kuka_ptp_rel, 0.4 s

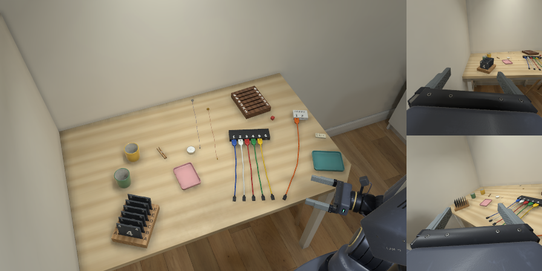R joints 71 11 8 152 82 76 14, 315 -223 266, 84 54 -7, 51 -83 -23, 110. L joints 102 19 0 115 70 99 14, 210 501 266, 98 -19 -7, -20 -97 -16, 110. Torso joints 527. Base. Camera -10 437 1320, 53 -36 -76, -58 -82 -1

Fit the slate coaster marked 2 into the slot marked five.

R: PTP_REL {A1 -0.43, A2 -1.16, A3 0.02, A4 0.05, A5 0.23, A6 0.17, A7 1.10}
L: PTP_REL {A1 -0.12, A2 -0.66, A3 -0.15, A4 -0.02, A5 0.13, A6 0.28, A7 0.62}
SET_torso({t1 7.1})
